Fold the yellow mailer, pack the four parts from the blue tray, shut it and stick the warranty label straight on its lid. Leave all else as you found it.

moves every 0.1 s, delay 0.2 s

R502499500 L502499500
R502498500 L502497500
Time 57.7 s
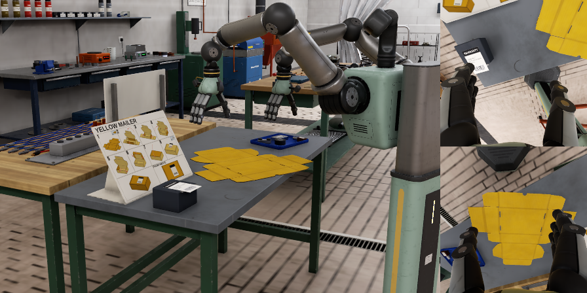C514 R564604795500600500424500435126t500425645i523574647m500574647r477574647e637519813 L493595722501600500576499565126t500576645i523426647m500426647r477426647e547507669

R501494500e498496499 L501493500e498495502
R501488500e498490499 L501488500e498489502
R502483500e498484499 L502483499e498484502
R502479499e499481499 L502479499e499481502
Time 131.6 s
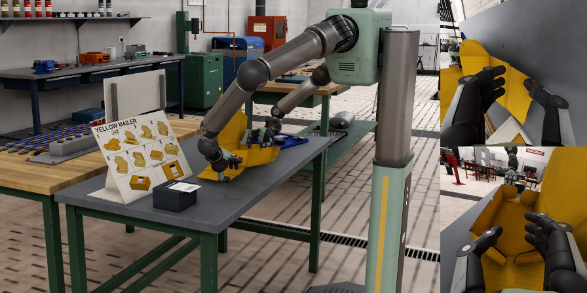C514 R540646840457514411411475538039t500471644i523528647m500528647r477527647e619574871 L509655751534563570472578444032t500527646i523478646m500477646r477478647e526550665

R502506496500501500500 L496510502496502502500t500498499
R502506496500501500500 L499506501e495499508
Rr500501500 L501503500498500501500e497498504
R502506496499501500500t500496501
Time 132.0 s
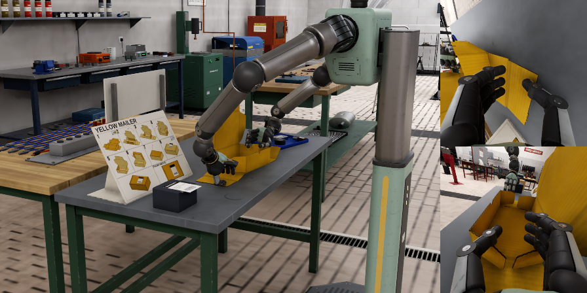C514 R538646838456514412412475540039t500471645i523528647m500528647r477526647e621574871 L506660752535568565467574441028t500523644i523478646m500477646r477478647e523551672

R501506495 L501501501500500500500t500502501
R500506494499501500500r500501500
R499506493499502499500 Lt500503502
R499507493 Lt500504502
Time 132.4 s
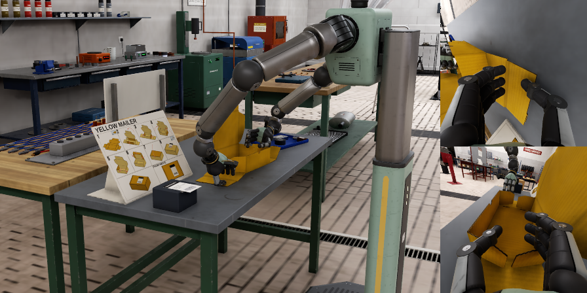C514 R537646837455514412413474541039t500471645i523528647m500528647r477526647e621575871 L506660752535568564466573440027t500522644i523478646m500477646r477478647e523551672

R499507493499502499500r500501500 Lt500505502
R499507494
R500508495r500501500 Lt500505502
R500509496499501498500t500497500r500501500 Lt500506502
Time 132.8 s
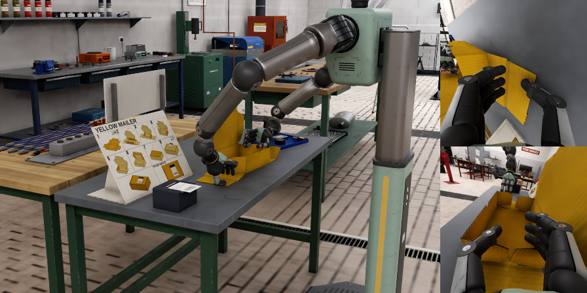C514 R535646835453514413414474543040t500470645i523528647m500528647r477527646e622576871 L506660752535568564466573440027t500522645i523478646m500477646r477478647e523551672

Rr500501500
R503509499 Lt500506501
Rt500498500 Lt500507501
hold
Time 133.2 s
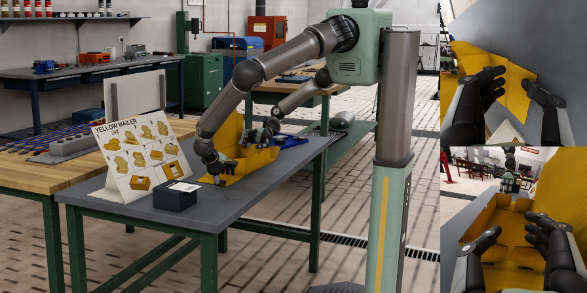C514 R535646834452514413414474543040t500469645i523528647m500528647r477528646e622576870 L506660752535568564466573440028t500522645i523478646m500477646r477478647e523551672

hold
Rt500498500 L500491507501500499500t500502501i500501500m500501500r500502500
L498482514502500499500t500497501i500504500m500504500r500504500
Rt500499500 L496485525t500499500i500501500m500500501r500501500
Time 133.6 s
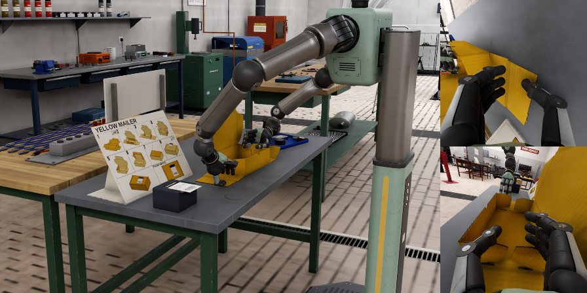C514 R535646834452514413414474543040t500470645i523528647m500528647r477528646e622576870 L506660752535568564466573440029t500524645i523478646m500477646r477478647e523551673

L498495533t500493498i500503499m500503499r500503499
L499501539t500487495i500506498m500506498r500507498
L501503539t500497500i500502500m500503500r500502500
L507503535t500496499i500502500m500502500r500502500
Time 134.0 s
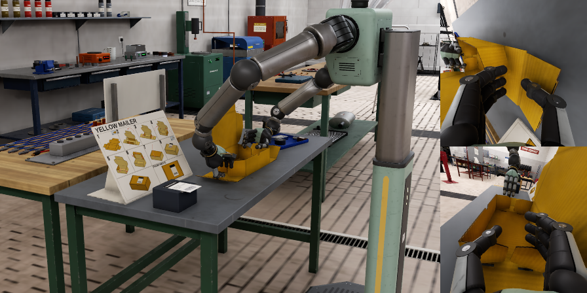C514 R534646834452514413414473543040t500470645i523528647m500528647r477528646e622576870 L504655764536567565467574442023t500521644i523481646m500480646r477481646e521551676

Rr500500501 L512502530500500500500t500504502i500498501m500499501r500498501
Rt500499500 L513501524i500499501
L511500519
L509500516
